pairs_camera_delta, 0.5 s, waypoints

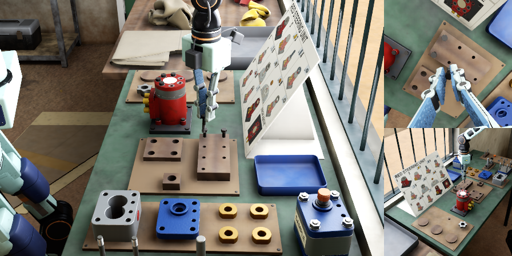R 33 -40 1144, 1 84 54, 72 36 -59, 12. Base. Camera 1527, -2 -85 -53

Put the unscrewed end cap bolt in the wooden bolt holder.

position x=+1 y=+10 z=+5 rotation rx=-0.2 ry=+0.1 rz=-0.2 grip=-5 | base forward=+0 left=+0 turn_left=+0.0
